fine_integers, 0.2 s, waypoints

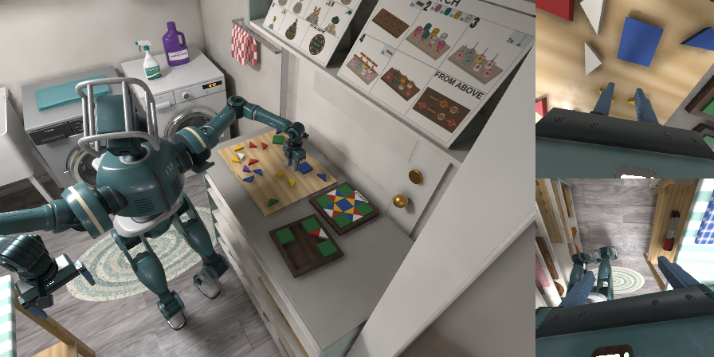R 307 -370 313, 0 0 -100, 0 -100 0, 110. L 232 603 63, 0 0 -100, 99 -15 0, 36. Base. Camera 912 -261 1099, -49 50 -72, 71 70 0
30705,-36956,31339,31406,3,-1,11000,23185,60340,6325,23835,20419,-33,3590,0,0,0

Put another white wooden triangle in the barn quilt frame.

30705,-36953,31349,31404,10,-2,11000,19392,62792,5556,23601,20747,-57,3590,-13,-3,2
